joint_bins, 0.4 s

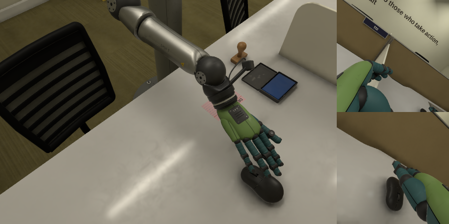R joints 44 4 -32 49 12 -37 19, 759 -78 55, 24 9 -97, 95 16 25, 28, tips 55 104 74, 26 139 102, 4 154 102, -18 145 97, -39 120 88. L joints -25 22 5 140 5 -34 96, 445 230 270, 72 -65 -25, -68 -73 -5, 96, tips 15 12 123, 21 -106 124, 4 -106 125, -13 -107 122, -28 -104 102. Camera 965 -358 646, -54 19 -82, 39 92 -5

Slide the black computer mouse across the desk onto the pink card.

132 126 128 121 129 131 126 73 128 128 128 128 128 128 128 128 128 128 128 128 128 128 128 128 128 128 128 128 128 128 255 128 128 128 128 128 128 128 128 128 128 128 128 128 128 128
